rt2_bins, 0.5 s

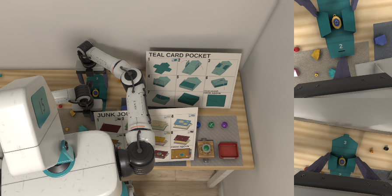R 556 -94 835, -14 3 -99, -20 -98 0, 106. L 385 -61 815, -2 0 -100, -20 -98 1, 0. Base. Camera -191 -219 2151, 43 -8 -90, -20 -98 -1

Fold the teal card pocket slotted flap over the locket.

0 128 128 128 128 128 128 44 137 127 157 122 121 128 254 128 128 128
